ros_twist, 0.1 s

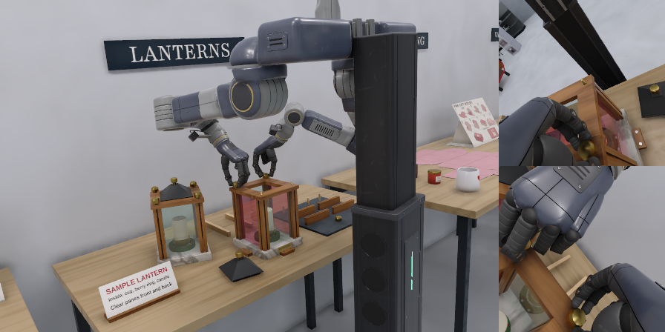R 400 -150 227, 0 1 -100, 98 21 0, 19, tips 9 30 124, 24 63 125, 6 64 126, -10 43 56, -22 42 51. L 422 -22 226, 0 0 -100, 99 14 0, 19, tips 19 -30 125, 23 -65 125, 4 -62 126, -10 -43 56, -22 -42 51. Base. Camera -525 884 591, 68 -70 -23, -73 -68 -8

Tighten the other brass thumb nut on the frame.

right_twist: {linear: {x: -0.004, y: 0.001, z: 0.002}, angular: {x: 0.00, y: 0.00, z: 0.00}}
right_gripper: {position: 0.026}
right_thumb: {thumb_x: 0.007, thumb_y: -0.030, thumb_z: 0.000}
right_index: {index_x: 0.008, index_y: 0.020, index_z: 0.000}
right_middle: {middle_x: 0.009, middle_y: 0.017, middle_z: -0.002}
right_ring: {ring_x: 0.000, ring_y: 0.000, ring_z: 0.000}
right_little: {little_x: 0.000, little_y: 0.000, little_z: 0.000}
left_twist: {linear: {x: 0.000, y: 0.000, z: 0.000}, angular: {x: 0.00, y: 0.00, z: 0.00}}
left_gripper: {position: 0.025}
left_thumb: {thumb_x: -0.001, thumb_y: 0.032, thumb_z: -0.010}
left_index: {index_x: 0.001, index_y: -0.021, index_z: 0.000}
left_middle: {middle_x: 0.000, middle_y: -0.026, middle_z: -0.007}
left_ring: {ring_x: 0.000, ring_y: 0.000, ring_z: 0.000}
left_little: {little_x: 0.000, little_y: 0.000, little_z: 0.000}
cmd_vel: {linear: {x: 0.000, y: 0.000}, angular: {z: 0.00}}
